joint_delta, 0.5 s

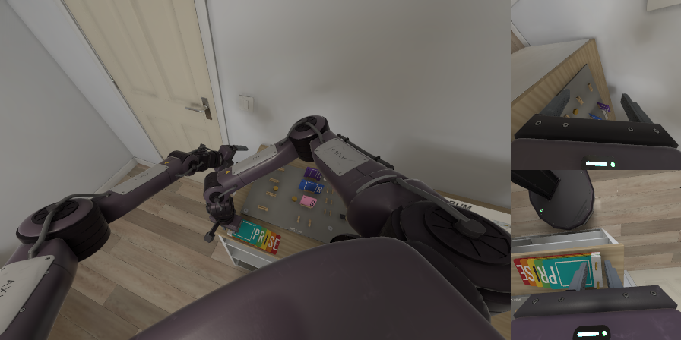R joints 76 18 -113 94 -64 -15 33, 388 -45 61, -1 -1 -100, 73 68 -1, 32. L joints 72 2 -102 51 -17 16 -26, 622 -195 184, 23 -80 -55, 5 -56 83, 97. Torso joints 899. Base. Head -26 52. Camera 126 -33 753, 56 -27 -79, -44 -90 0

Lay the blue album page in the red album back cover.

R547711521643473501624500 L499500500499501500500500 B500500500
